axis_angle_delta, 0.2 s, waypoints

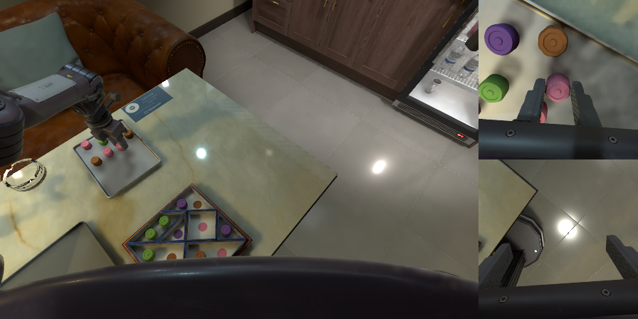R 457 -437 485, 1 0 -100, 0 -100 0, 110. L 598 406 30, 0 0 -100, -42 -91 0, 30. Base. Camera 124 -2 696, 51 -1 -86, -2 -100 0

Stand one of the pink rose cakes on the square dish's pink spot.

right position: 0.0 0.0 0.0; rotation: 0.48 0.85 -0.22 0.4
left position: 0.0 0.0 0.0; rotation: 0.03 0.99 -0.10 0.4; gripper: 2.7
base: 0.0 0.0 0.0
